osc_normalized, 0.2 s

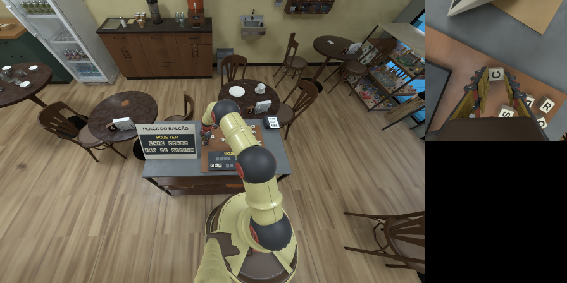R 652 240 41, 1 11 -99, 87 48 6, 30. Base. Head -2 59. Camera 49 194 1068, 51 -2 -86, -3 -100 0

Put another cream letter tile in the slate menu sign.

[-0.001, -0.002, 0.098, -0.002, 0.002, -0.014, 0.61, 0.000, 0.000, 0.000, 0.000, 0.000]
